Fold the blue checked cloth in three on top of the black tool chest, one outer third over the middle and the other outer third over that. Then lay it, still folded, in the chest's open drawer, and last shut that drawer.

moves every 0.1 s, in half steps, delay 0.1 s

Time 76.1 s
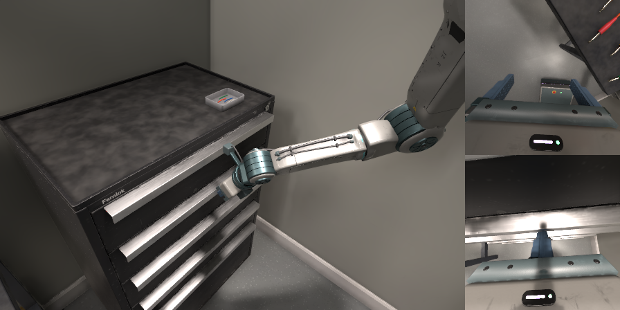C538 R497651396457583537565500576000e606577383 L430596213500600500493500600110e519555220

R493496507
hold
R506492497503500503540
R527486479503500503540 L501498501
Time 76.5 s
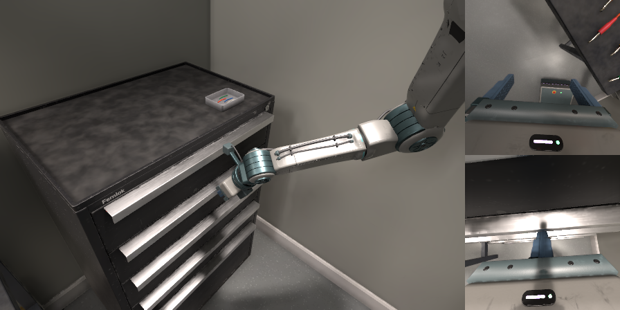C538 R497651396458583537565500576000e606577383 L430596214500600500493500600110e519555220

R551476458503500503540
R570466440501500501540
R576452434501500501540
R576440434500500500540 L504496496
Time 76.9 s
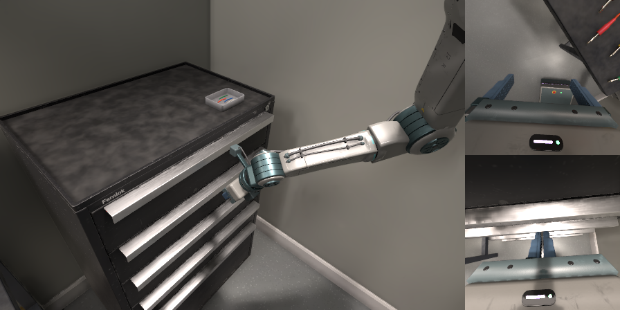C538 R503648392457582537565500576015e613576380 L429596214500600500493500600110e519555221

R561446448500500500534
R537466469
hold
L501498501
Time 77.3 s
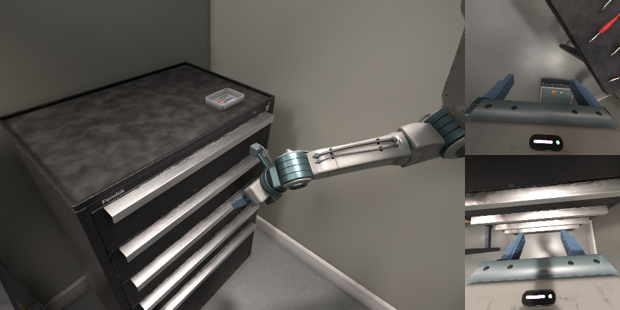C538 R514639382457582537565500576070e625573374 L430595214500600500493500600110e519555220

hold
R503498500
hold
hold
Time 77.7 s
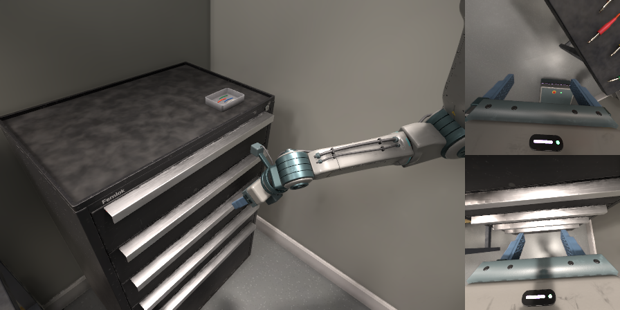C538 R514639382457582537565500576070e625573374 L430596214500600500493500600110e519555220

hold
R504498499
hold
hold
